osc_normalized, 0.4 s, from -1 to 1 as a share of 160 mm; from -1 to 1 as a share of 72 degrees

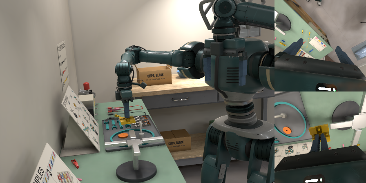R 408 -305 1044, 0 -1 -100, 48 88 -1, 6. L 433 238 1272, 0 0 -100, 0 100 0, 110. Base. Camera 1218 805 1476, -60 -76 -23, -77 63 -7

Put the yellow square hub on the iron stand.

[0.342, 0.542, 0.086, 0.004, -0.003, -0.047, 0.99, 0.000, 0.000, 0.000, 0.000, 0.000, 0.000, -1.00, 0.000, 0.000, 0.000]
